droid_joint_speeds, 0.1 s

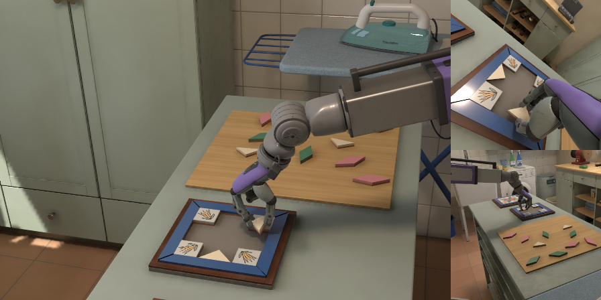R joints -21 77 134 -11 -55 26, 674 231 52, -22 -1 -98, 98 0 -22, 21, tips 15 28 122, 24 63 123, 6 65 123, -8 28 65, -16 31 56. Torso joints 706. Base. Camera 285 1260 814, 35 -80 -48, -92 -38 -4

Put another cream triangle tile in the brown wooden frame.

[-0.06, -0.02, 0.020, 0.09, 0.01, -0.20, 0.93, 0.000, 0.000, 0.000, 0.000, 0.000, 0.000, 0.000, 0.000, 0.000, 0.000, 0.000, 0.000, 0.000, 0.000, 0.000, 0.000, 0.000, 0.000, 0.00]
